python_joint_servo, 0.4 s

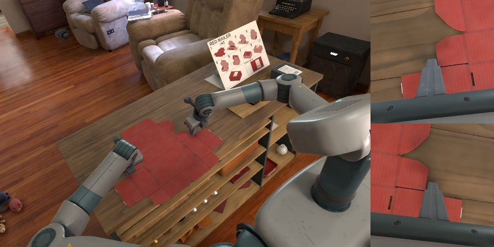R joints 83 28 -90 95 -120 76 -115, 733 -101 16, 42 4 -90, 10 -99 1, 0. L joints 77 47 -84 106 57 -78 66, 699 269 17, 44 4 -90, 9 -100 0, 0. Torso joints 588. Base. Camera -35 338 863, 66 -35 -66, -54 -83 -10
right.servo_j([1.445, 0.481, -1.575, 1.656, -2.091, 1.324, -2.008])
right.gripper.move(0.000)
left.servo_j([1.352, 0.820, -1.457, 1.852, 0.998, -1.366, 1.158])
left.gripper.move(0.000)
torso.move(0.588)
base.move(0.000, 0.000, 0.000)

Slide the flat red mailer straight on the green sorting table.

right.servo_j([1.454, 0.481, -1.561, 1.655, -2.068, 1.327, -2.007])
left.servo_j([1.367, 0.818, -1.449, 1.844, 1.035, -1.397, 1.164])
base.move(0.000, 0.000, 0.001)
